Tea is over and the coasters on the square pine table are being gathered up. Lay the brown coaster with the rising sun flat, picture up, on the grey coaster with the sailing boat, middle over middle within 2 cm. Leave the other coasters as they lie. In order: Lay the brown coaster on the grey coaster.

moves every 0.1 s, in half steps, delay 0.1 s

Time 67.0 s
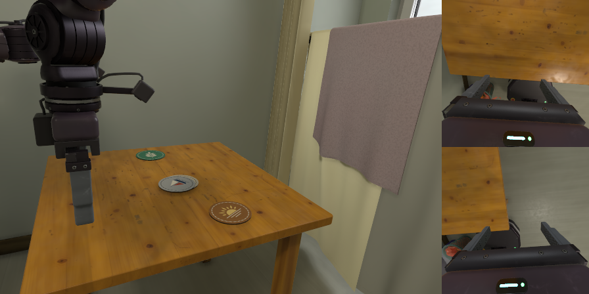C518 R460553339500600500546500411110e437457274 L405555434500600500545500411110e321503399

R498498500 L498498500
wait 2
L498500501e506500491
Le509500490
hold
R498498501 L498498500
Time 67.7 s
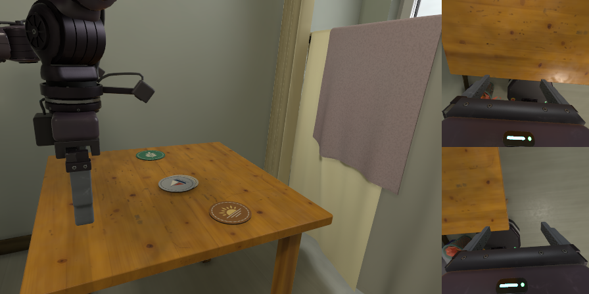C518 R460553339500600500545500411110e437457274 L405555435500600500545500411110e321503398

R509486515503498497500 L502478500501500494500e506500491
R523472532503496495500 L507452504505500489500e501500488
R539456553506496491500 L510434509511500482500e492500490
R549448568510494486500 L512426509512500478500e485500492
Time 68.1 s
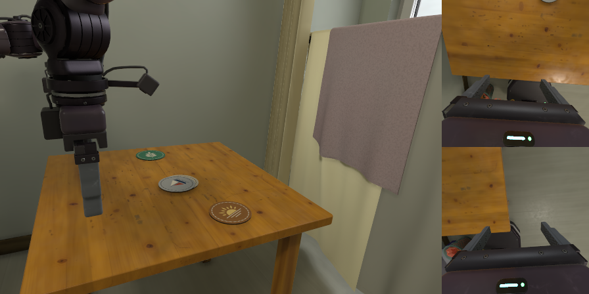C518 R463550342502600501547500412110e438457275 L406550435504600502545500411110e321503396

R556444575512492484500 L512420509512500474500e481500493
R557444578513490482500 L515418508515500473500
R559444578515490481500 L515420508515500471500
R559446578515488479500 L514420510515500471500
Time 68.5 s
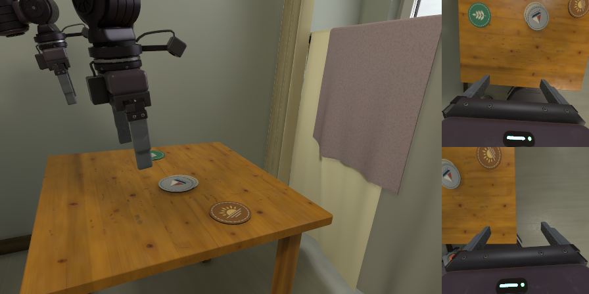C518 R475539358513599510552502415110e441454283 L409533437523597512546500411110e316502395

R561448581515488479500 L514418510515500471500
R560450583515488479500 L515418508515500471500
R562452583518490478500e508484541 L513418507513500472500
R562454583518490478500 L513418507512500476500
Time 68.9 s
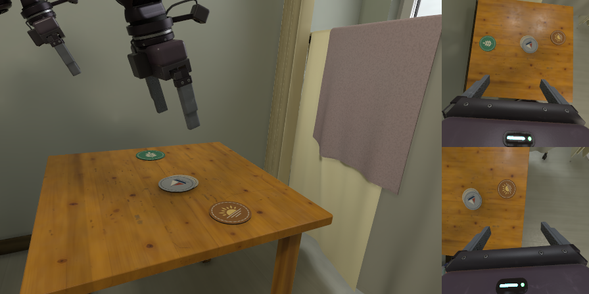C518 R489528375526594523560503420110e444451291 L413515438544587523546500411110e311502397

R562456583515488479500 L511426507511500480500
R562458583515488479500 L509440506508500485500
R562460585515490479500 L503464503504500491500
R562460583515490481500 L500486500
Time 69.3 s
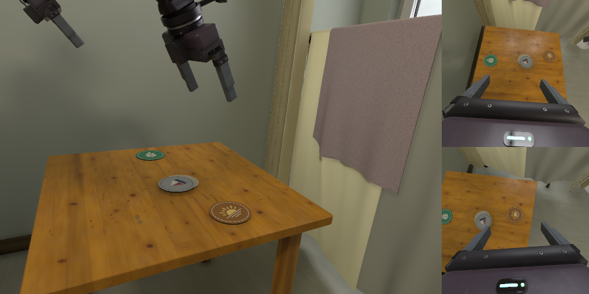C518 R504518394537585536567502426110e445448302 L415499440556578529546500411110e311502399

R560464583514492485500
R557468578512494486500
R543478560507496489500
R527488540503498495500
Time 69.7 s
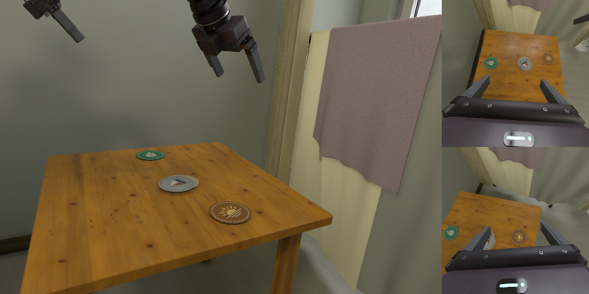C518 R518511412544576547572501430110e442445320 L416497440557577529546500411110e311502399

R519494525
R509490513500500498500
R496492501500500498500e484492525
Re503500495
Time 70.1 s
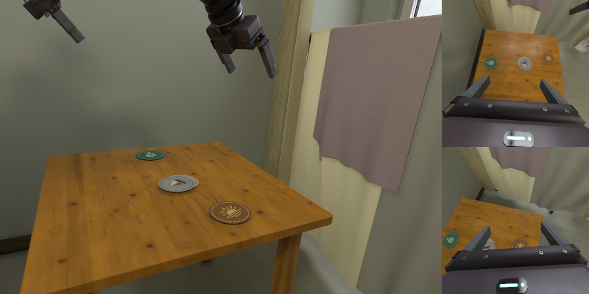C518 R524509420546575548573500431110e433441340 L416497440557577529546500411110e311502399

hold
R496498493
hold
hold
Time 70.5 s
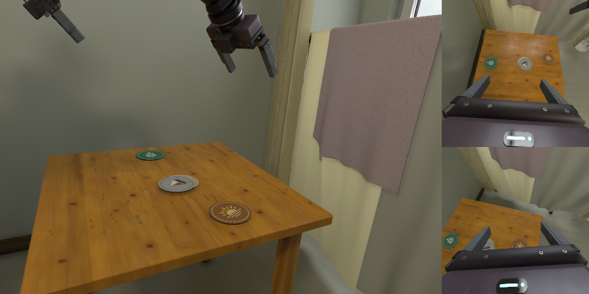C518 R524509419546575548573500431110e433441340 L416497440557577529546500411110e311502399

hold
hold
hold
L499498498
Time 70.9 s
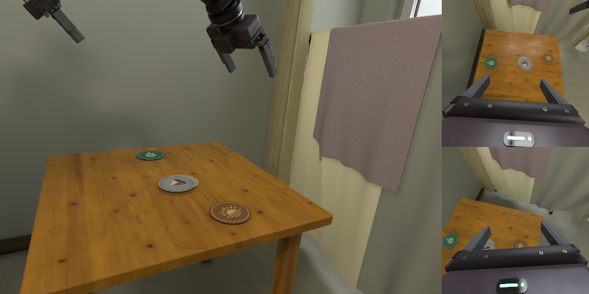C518 R524509420546575548573500431110e433441340 L416497440557577529546500411110e311502399

L497498497
hold
L499498498
hold
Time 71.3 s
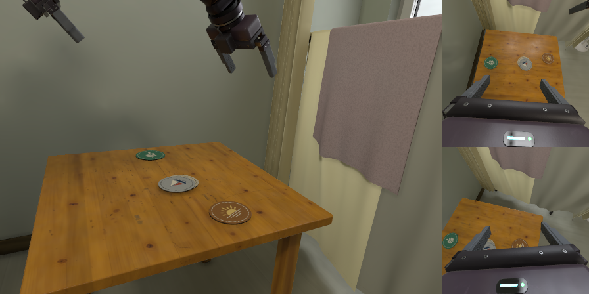C518 R524509420546575548573500431110e433441341 L415497440557577529546500411110e310502399

hold
hold
R493500494e505506487 L499502498
R493506494e505512487 L499508498
R494514492e501522496 L499516498e507516498
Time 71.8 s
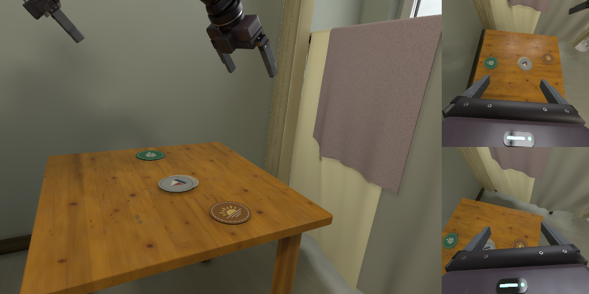C518 R524509420546575548573500431110e433441340 L415498440557577529546500411110e311502399

R493522494e498528501 L499524498e507522498
R494532492500500500500e497536503 L498532500e506532501
R493536494e497542505 L498538500e506540501
R493544494e491544510 L499544498e501542502
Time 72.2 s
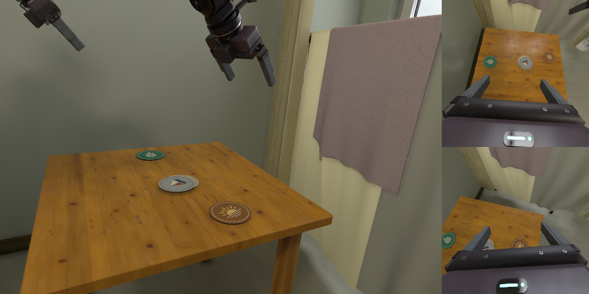C518 R524515419546574549573500431110e434447339 L415503440557577529546500411110e311508399

R493550494e488546514 L499550498e497540505
R493542496e492546508 L498546500e499540506
R493538496e498544501 L498540500e503542503
R493538494e498544501 L499540498e506542501
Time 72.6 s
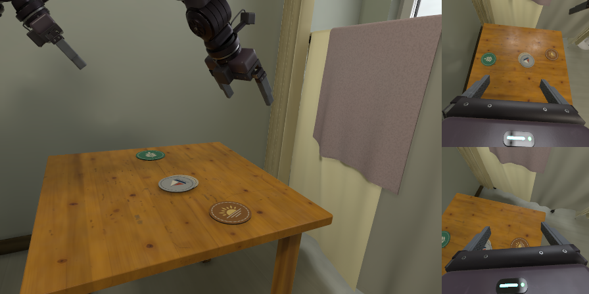C518 R524526420546574549573500431110e432456341 L415514440557577529546500411110e309516399

R496540493e498544501 L499540498e506542501
R494540492e498544501 L499540498e506542501
R493534494e500542500 L499538498e508542500
R493538494e500544500 L499538498e506542501
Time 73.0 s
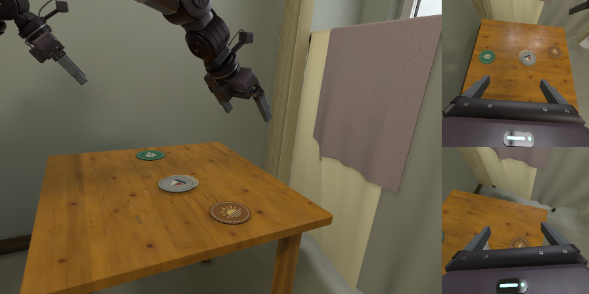C518 R524535420546574549573500431110e432466341 L415523440557577529546500411110e309526399

R493540494e498546501 L499540498e504542501
R495538495e498544501 L498540500e506542501
R493540494e498544501 L498540500e506542501
R493536496e500544500 L499538498e506542501
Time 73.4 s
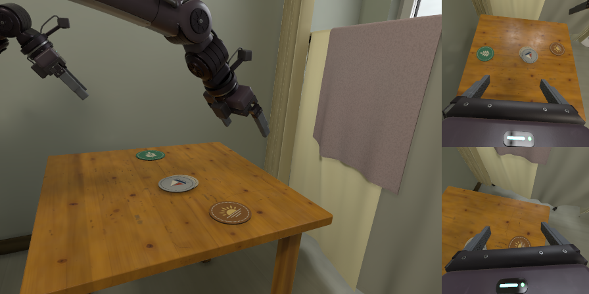C518 R524544419546574549573500431110e432475341 L415532440557577529546500411110e309535399

R493538494e498544500 L499540498e506542501
R495536495e498544501 L499540498e506542501
R495540495e498546501 L499542498e506542501
R495540495e498546501 L498542500e504542501
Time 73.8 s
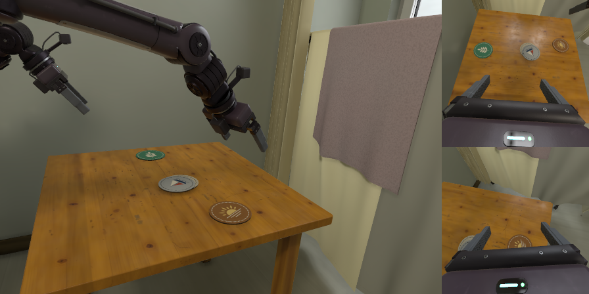C518 R524553419546574549573500431110e432484341 L415542440557577529546500411110e309544399

R493538494e500544500 L500538500e506542501
R493538494e500544500 L500538498e506542501
R495538495e498544501 L499540498e504542501
R495538497e498544501 L499540498e504542501
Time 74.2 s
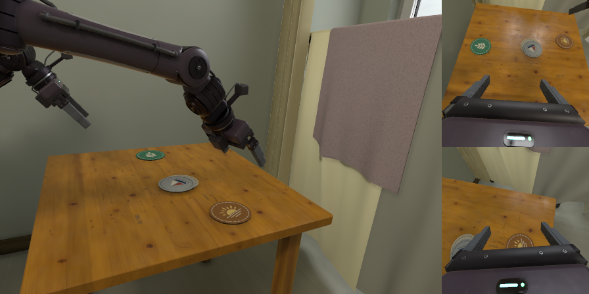C518 R524563419546574549573500431110e432494341 L415551440557577529546500411110e310554399

R495536497e500544500 L498538500e506542501
R495538495e500544500 L498540500e506542501
R495538495e498544501 L499542498e504542501
R495540495e498546501 L499542498e504542501
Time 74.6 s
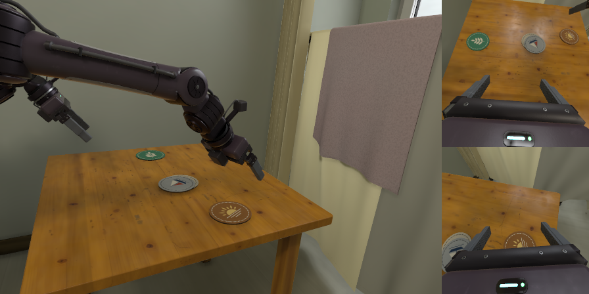C518 R524572419546574549573500431110e433503341 L415560440557577529546500411110e310563399

R495540495e498546501 L498542500e504542501
R495540497e498546501 L500540500e504542501
R493538496e500544500 L500538498e506542501
R493532496e503542497 L499534498e508542500
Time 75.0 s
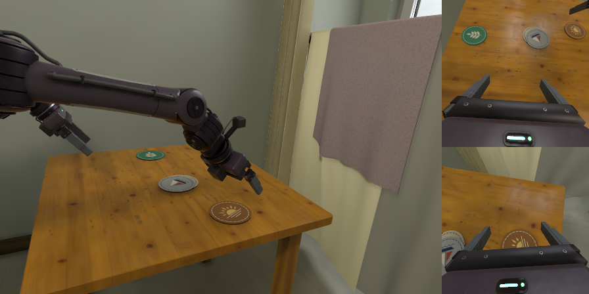C518 R524581419546574549573500431110e432512341 L415570440557577529546500411110e309572399

R496528493e506540491 L499528498e513542497
R495520495e506532491 L499522498e513534497
R495512497e502518499 L500512500e508520500
Re498506501 L498506500
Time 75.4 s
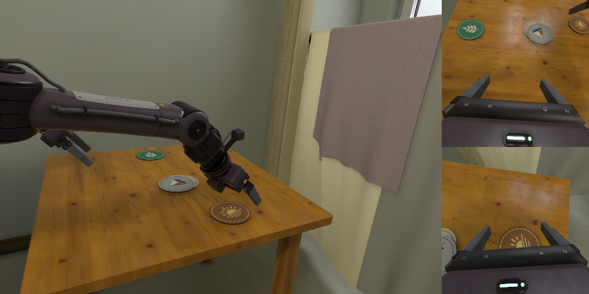C518 R524588419546574549573500431110e434520339 L415576440557577529546500411110e311581399

hold
R495498495
hold
hold
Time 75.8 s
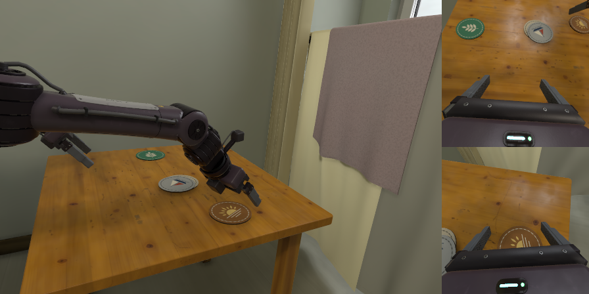C518 R524589419546574549573500431110e434521339 L415577440557576529546500411110e311582399

R495514488
R494530482
R491534479e513534464
R488524483e513536456
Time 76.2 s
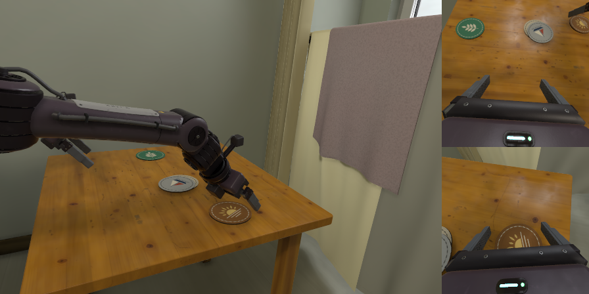C518 R523592418546574548573500431110e435523337 L415577440557577529546500411110e311582399

R488512481e514524460
R487504486
R490502491
hold
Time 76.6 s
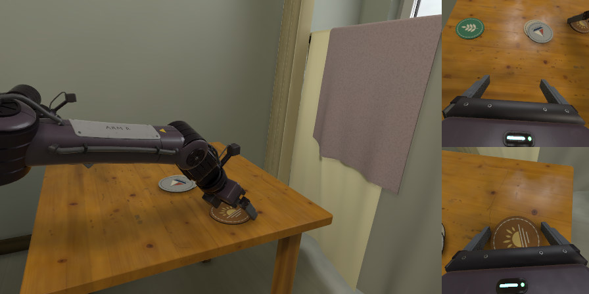C518 R521596415546574549573500431110e439528327 L415577440557577529546500411110e311582399

L500498500
R495502497500498500495
hold
hold
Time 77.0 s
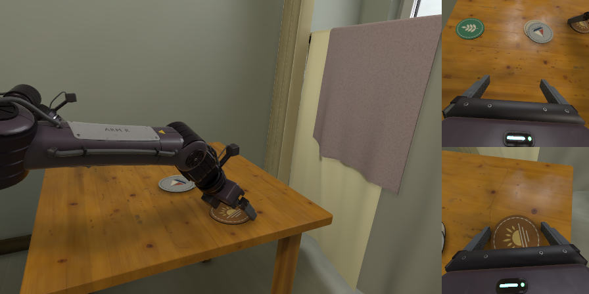C518 R521596415546574549573500431110e439529326 L415577440557577529546500411110e311582399

hold
R497502497500500502495
hold
hold
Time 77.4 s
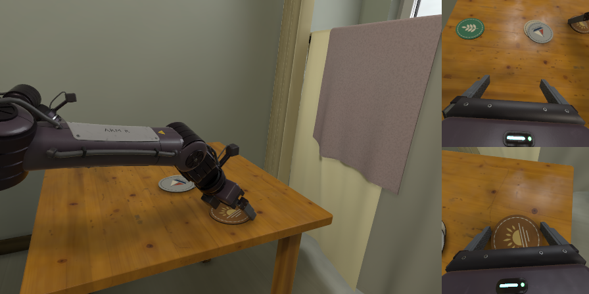C518 R521596415546574549573500432107e439529326 L415577440557577529546500411110e311582399

R497502497500500500500
hold
hold
R496488499
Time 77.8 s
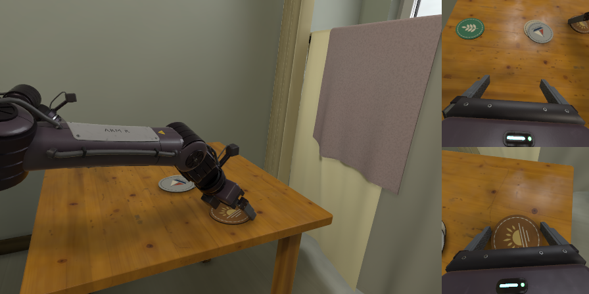C518 R521596415546574549573500432107e439529325 L415577440557577529546500411110e311582399

R491472502
R483452510500498500500
R470442521500496500500
R451444540500496500500
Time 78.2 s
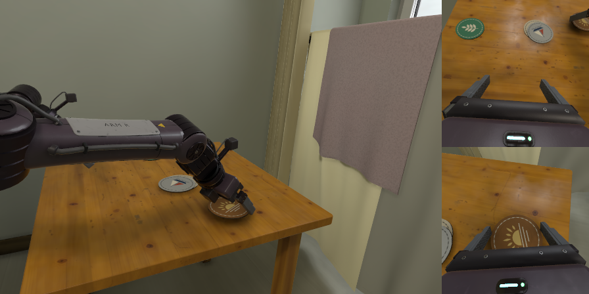C518 R519591416546574549573500432107e440528323 L415577440557577529546500411110e311582399

R433454556500494500500
R422470565500492500500
R417482568500490502500e487492538
R415492570500490502500
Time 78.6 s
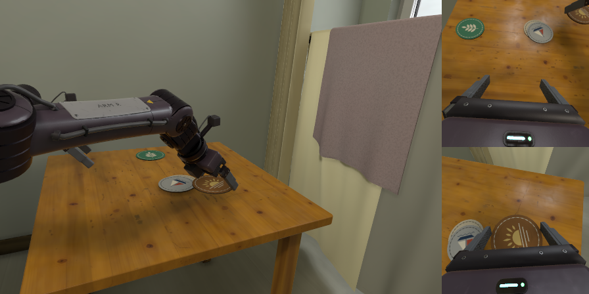C518 R506581427543574551576500435107e440526325 L415577440557577529546500411110e311582399

R417498568500492500500
R423506563500492500500
R430510557500494500500
R446514542500496500500
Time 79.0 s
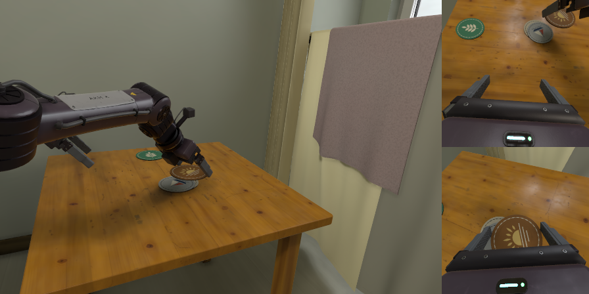C518 R489581443539575554581500441107e436526334 L415577440557577529546500411110e311582399

R463516526500496500500
R481510512
hold
R499498498
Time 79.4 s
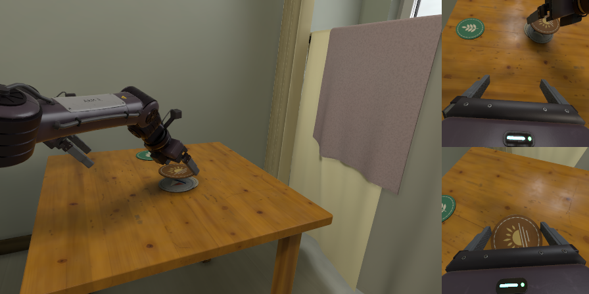C518 R480584450538575555582500443107e432527339 L415577440557577529546500411110e311582399

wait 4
R497496495
hold
hold
hold
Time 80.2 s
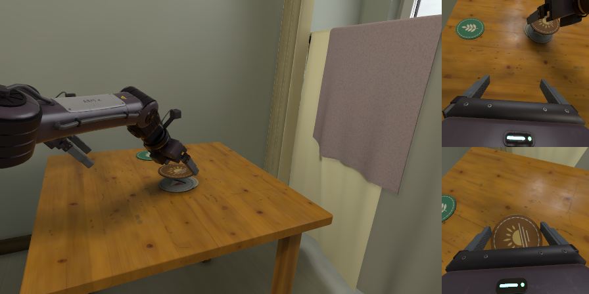C518 R480584450538575555582500443107e432527339 L415577440557577529546500411110e311582399

R500514498500500498500
R500530500
R500536500
R500530498
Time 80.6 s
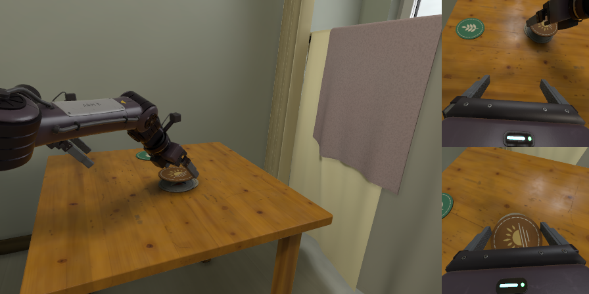C518 R480588450538575555582500443107e431529339 L415577440557577529546500411110e311582399

R499524496502502499500
R499516498
R499508498500500500500
hold
